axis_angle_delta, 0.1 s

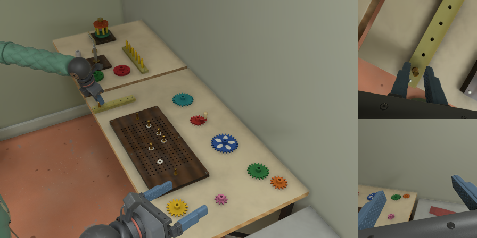R 651 -358 425, 93 37 -7, 37 -89 25, 110. L 556 531 53, 28 14 -95, 45 -89 0, 24. Base. Camera 475 -867 1121, 23 72 -65, 95 -30 1

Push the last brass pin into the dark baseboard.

right position: 0.0 0.0 0.0
left position: 0.0 0.0 -1.5
base: 0.0 0.0 0.0
